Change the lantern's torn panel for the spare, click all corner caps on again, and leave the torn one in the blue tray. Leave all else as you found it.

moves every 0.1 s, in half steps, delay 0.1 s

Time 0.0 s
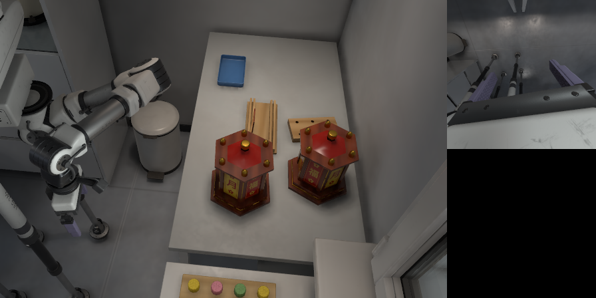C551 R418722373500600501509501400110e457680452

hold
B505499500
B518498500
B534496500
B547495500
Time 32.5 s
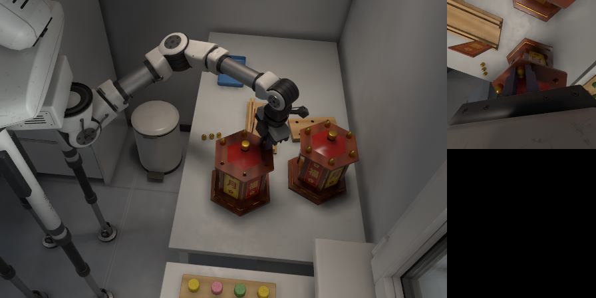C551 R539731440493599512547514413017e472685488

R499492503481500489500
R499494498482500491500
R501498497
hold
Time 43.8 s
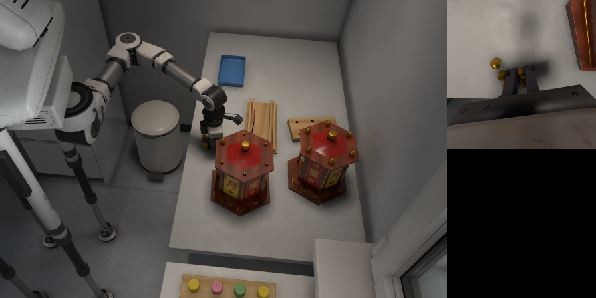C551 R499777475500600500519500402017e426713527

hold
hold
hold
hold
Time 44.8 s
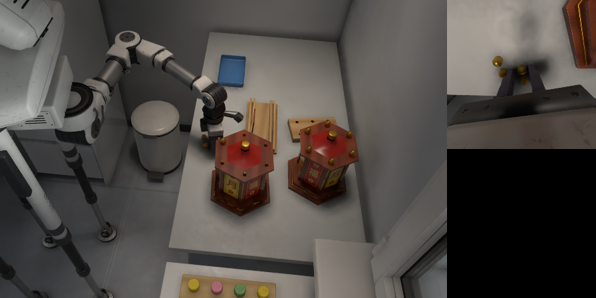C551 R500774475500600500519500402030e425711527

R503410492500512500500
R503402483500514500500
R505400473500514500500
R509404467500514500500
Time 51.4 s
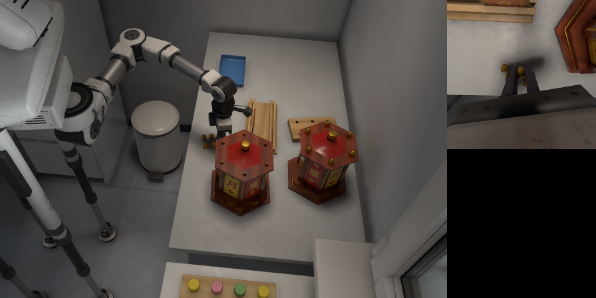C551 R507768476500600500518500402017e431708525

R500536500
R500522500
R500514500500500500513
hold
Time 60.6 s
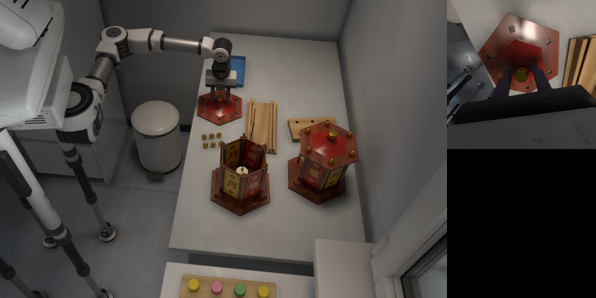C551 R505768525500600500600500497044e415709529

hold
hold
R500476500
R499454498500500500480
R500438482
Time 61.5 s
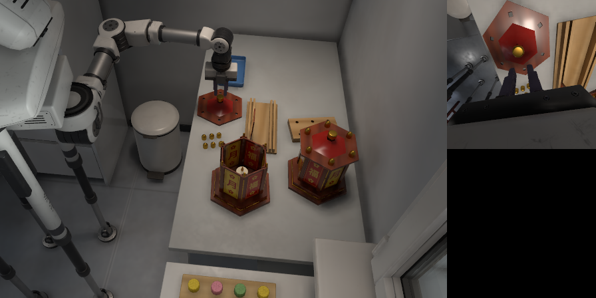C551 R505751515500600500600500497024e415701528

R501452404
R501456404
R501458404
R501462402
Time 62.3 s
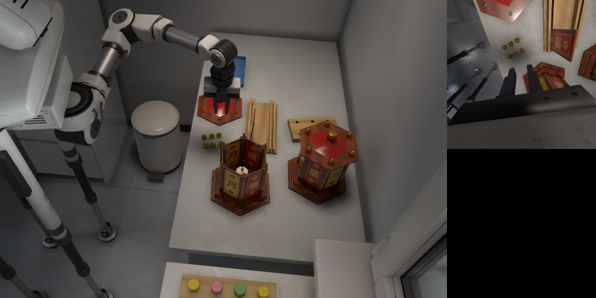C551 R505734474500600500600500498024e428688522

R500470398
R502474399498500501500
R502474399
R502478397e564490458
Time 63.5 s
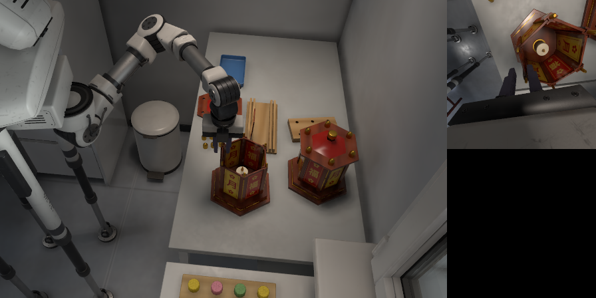C551 R506729431500600500600500498024e455681505

hold
R501516502
R503534501
R503546501
R500546500
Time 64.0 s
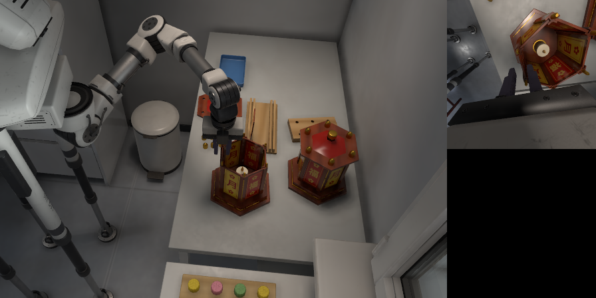C551 R506731431500600500600500498024e455683505

R500536500
R500524500
R500512500
hold
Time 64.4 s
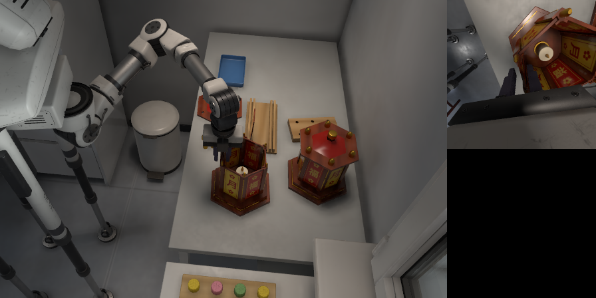C551 R507740432500600500600500498024e456686506

hold
R500500500500500500476
hold
hold
hold
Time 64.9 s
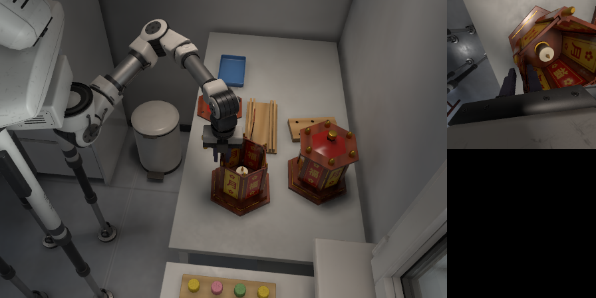C551 R507740432500600500600500498020e456687506

hold
hold
hold
hold
R500490500
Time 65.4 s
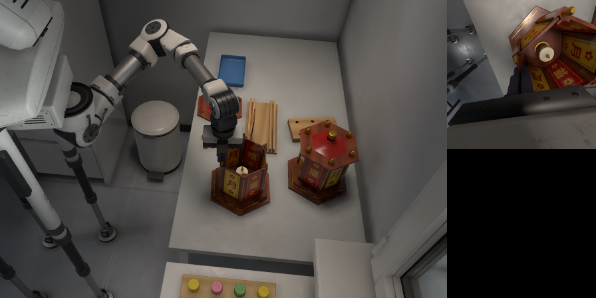C551 R507740432500600500600500498003e456687506

R500478500
R500464500
R500452500
R501436502
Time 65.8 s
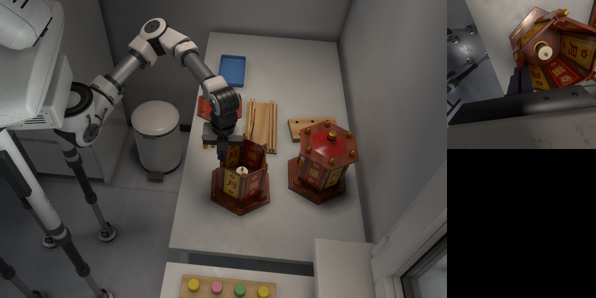C551 R507737432500600500600500498003e455685506

R501424502
R500410500
R500400500
R501392502
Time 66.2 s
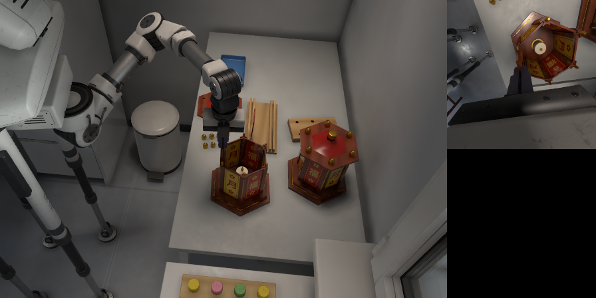C551 R507721432500600500600500498003e454678504

R501396506500498500500
R503426525501492497500
R507462552502482495500
R511488583502474490500
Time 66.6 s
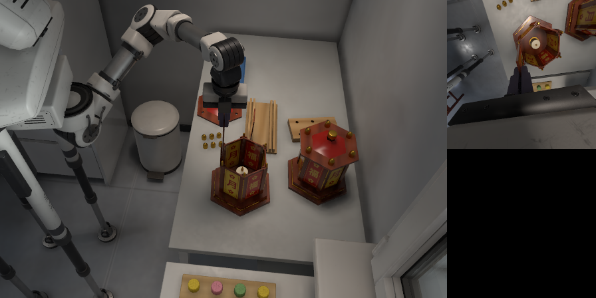C551 R507700433501600500600499500003e452670500

R512498603501470488500
R511506610503468488500
R512510612505468487500
R512512612505468487500
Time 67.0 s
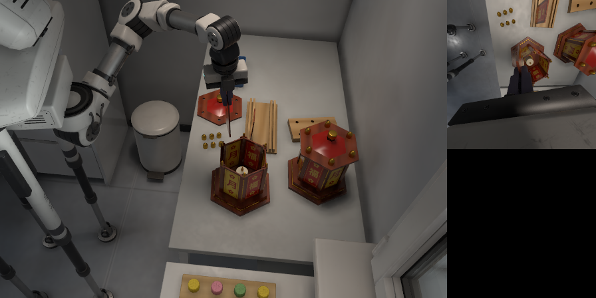C551 R509699450508600501598492518003e440671509

R511512615505468487500
R511516615506468488500
R512518612506468488500
R512518612507468488500
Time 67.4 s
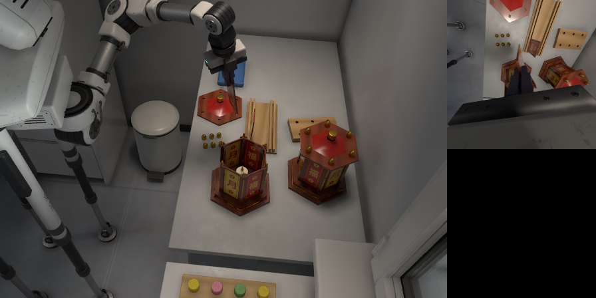C551 R511702477517598508589482542003e428675516

R510518613507468488500
R509520611508468489500
R509524611509468491500
R511524610511468490500
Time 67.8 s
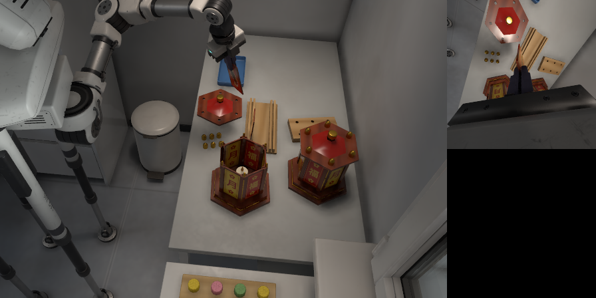C551 R513705498521596516577473558003e420678520

R510524613511468490500
R509526611511468490500
R509528611511468490500
R506530610512468492500
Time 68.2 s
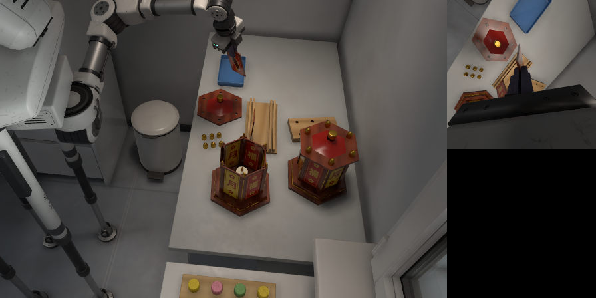C551 R515710521522593528559464572003e416680522

R506532610513468494500
R507536607513468494500
R509538607513468494500
R506542606513468496500
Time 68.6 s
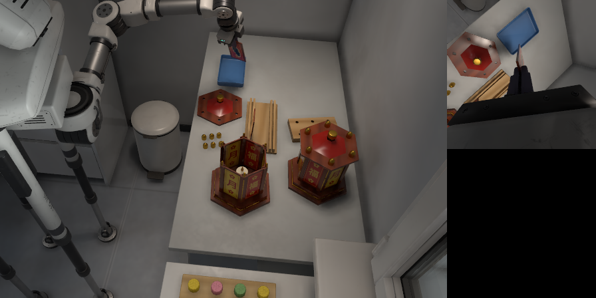C551 R516718548518589542536454581003e417683523

R507546603513468496500
R507554599513468496500
R505560589513470498500
R503568567509480500500
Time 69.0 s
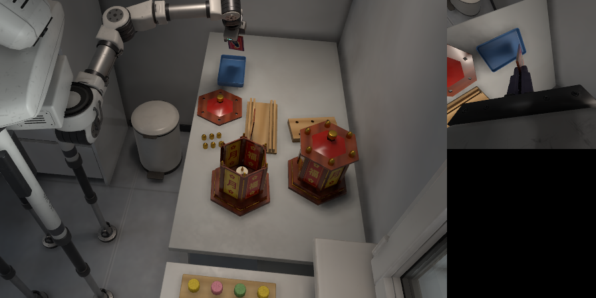C551 R517727570510584553515446583003e423688523

R505566542
R504556518502498499500
R502538504
R501520497
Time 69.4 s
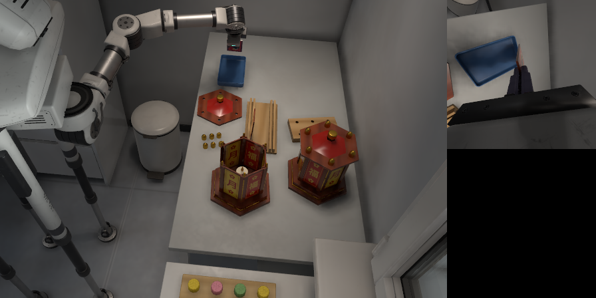C551 R518740580504582557507443582003e428695524

hold
hold
R500500500
R500502500
R494512496
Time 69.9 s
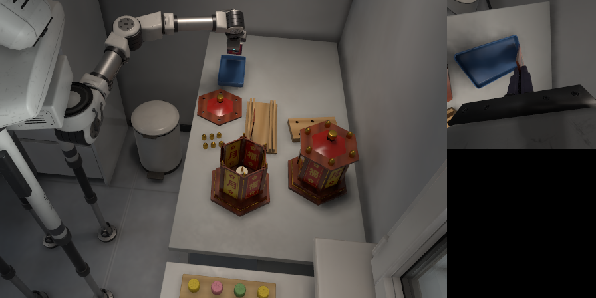C551 R518743580505582557507443582003e428696524

R488522494500498500500
R491530495
R498530496
R500530500
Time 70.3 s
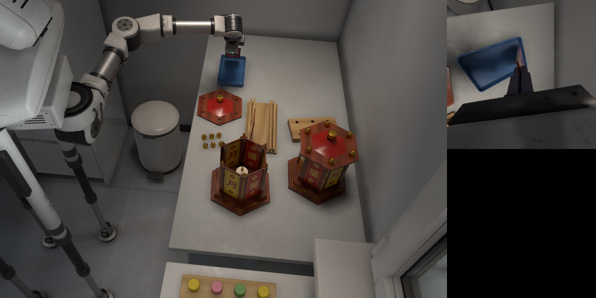C551 R516748579504582557506443582003e426697525

R500526500
R500520500
R500512500499500498533
hold
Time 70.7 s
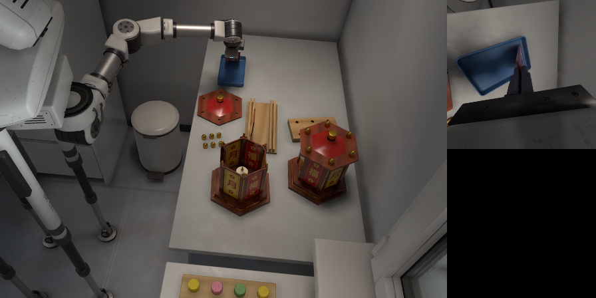C551 R516752580504582557506442581003e426700525

hold
R502506499
hold
hold
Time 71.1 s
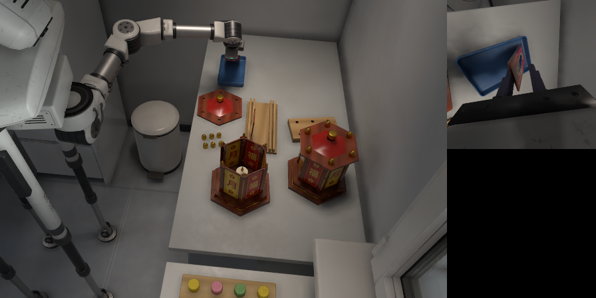C551 R516753579505582557506443582036e426700526

R498502496
R498514483
R497526470
R497536466
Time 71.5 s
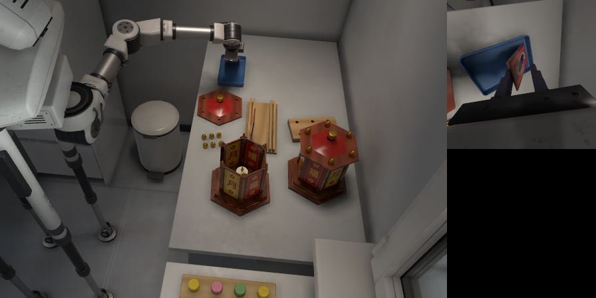C551 R516755577505582557506443582036e425701526

R496542469
R498546472
R499548474
R499544476
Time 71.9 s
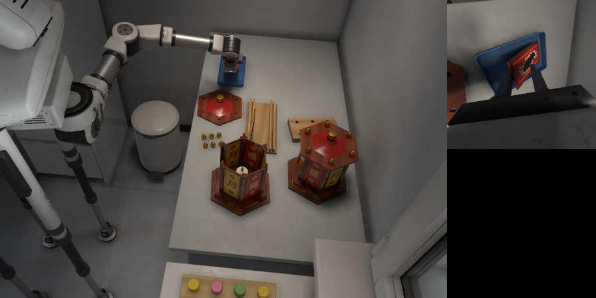C551 R515764571505582557506443582036e424703526

R498538477
R498524472
R498510472
R498500483
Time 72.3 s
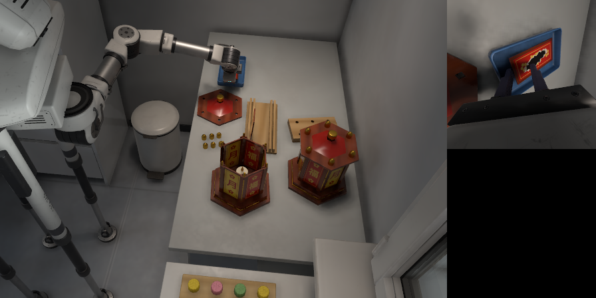C551 R515771565505582557506443582036e424706527

hold
R500500500
hold
R500498500
R500480500
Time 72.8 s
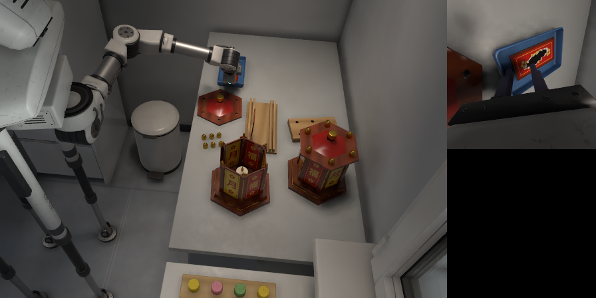C551 R515771564505582557506443582036e424706527

R501458497500502500500
R504448489496512502500
R507450479492524502500
R511454463487532502500
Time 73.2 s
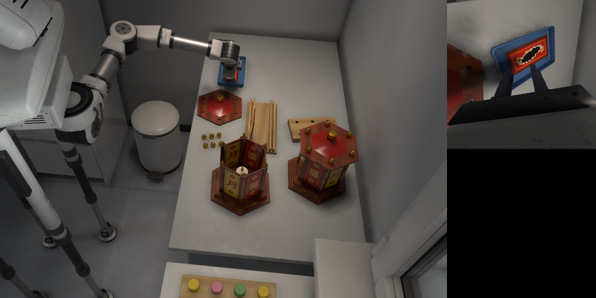C551 R515762563507583555511444582036e423702527

R514456451486534502500
R515460444487536504500e485490501
R515464439487536506500
R516468437487536506500
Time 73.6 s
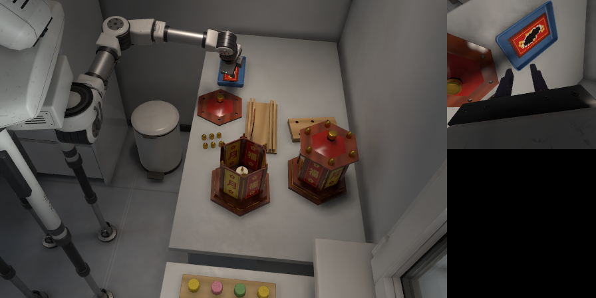C551 R518754552518588544533453582036e418698527

R515468435487536506500
R513470436488536508500
R513472434488536508500
R514474433488536508500
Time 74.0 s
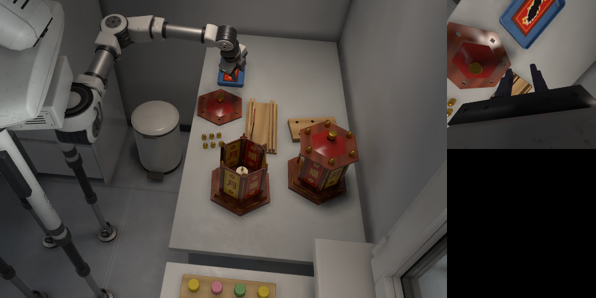C551 R522747538523592531556462573036e418696526

R514476433489536510500
R514476433492536511500
R514476433492536511500
R512478432493536512500
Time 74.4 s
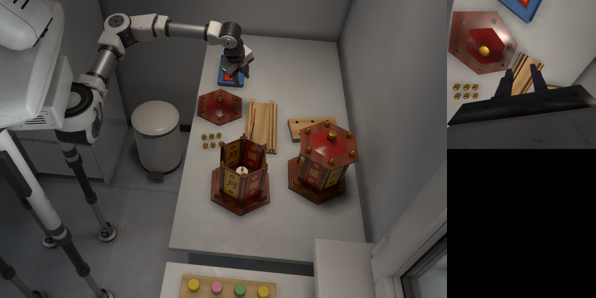C551 R525742524523596518576471558036e421695525

R513478434493536512500
R512480432493536512500
R512480432493536512500
R511480435495536513500
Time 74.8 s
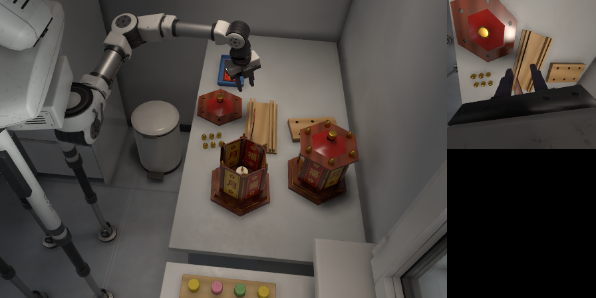C551 R527738512518598508590480540036e428693523

R511482435497536512500
R512484432498536514500
R512484432498536514500
R512486432498536514500
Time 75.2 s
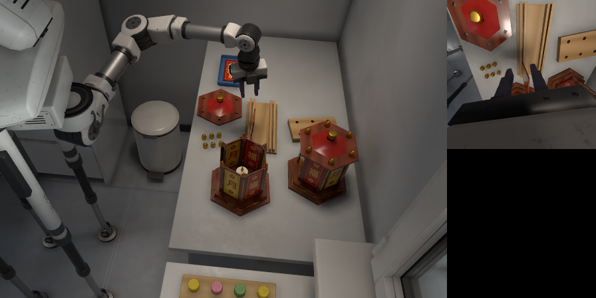C551 R529734498510600502598490515036e438691519

R511490435500534513500
R511496439500524509500
R509504449500512504500
R506516471501506502500
